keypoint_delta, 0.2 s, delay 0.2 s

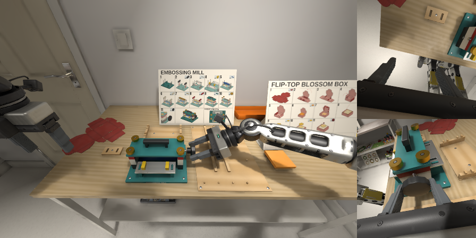R 54 365 284, -87 48 -2, 0 5 100, 54. L -336 243 201, 0 100 0, 100 0 1, 87. Base. Head 0 37. Camera 435, 0 61 80, 100 0 0

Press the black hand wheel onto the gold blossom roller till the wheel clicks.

R496502500500499509500498489 L499500500 B500500500 E499500
